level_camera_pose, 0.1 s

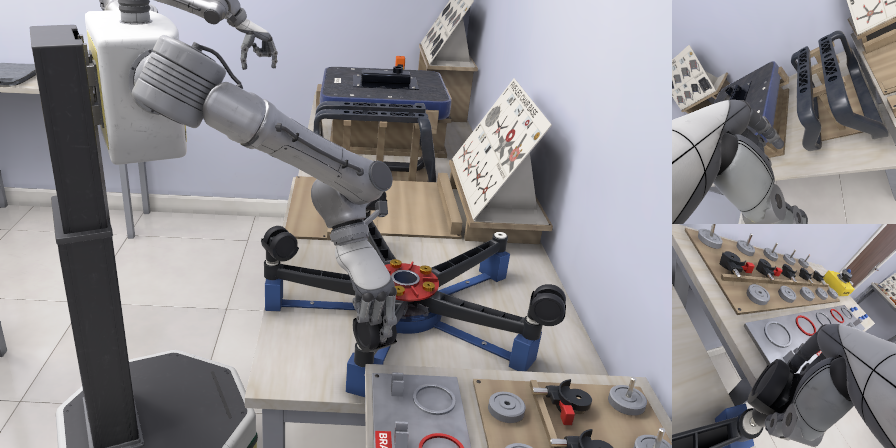R 86 672 932, 0 100 1, 47 1 -88, 28, tips 14 22 134, 17 84 135, 7 48 67, -11 47 60. L -225 527 2113, 0 100 0, -92 0 -39, 53, tips 11 -4 134, 17 -98 136, 7 -47 80, -11 -44 71. Base. Camera 1620, 2 46 89, 100 -4 0
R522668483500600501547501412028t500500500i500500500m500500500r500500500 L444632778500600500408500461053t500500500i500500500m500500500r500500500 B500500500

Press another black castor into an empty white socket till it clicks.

R521668484503600494547493412013t502540486i504462488 Lt499500500
